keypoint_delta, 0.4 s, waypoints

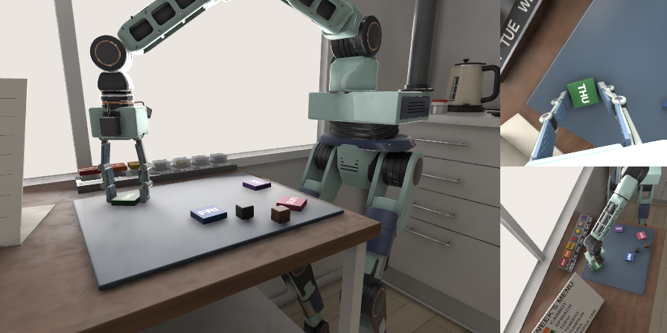R -266 204 631, 1 100 1, 100 -1 -7, 61. Base. Camera 235, 0 23 97, 100 0 0

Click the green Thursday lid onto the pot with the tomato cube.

R500500500539500497461500503 B500500500
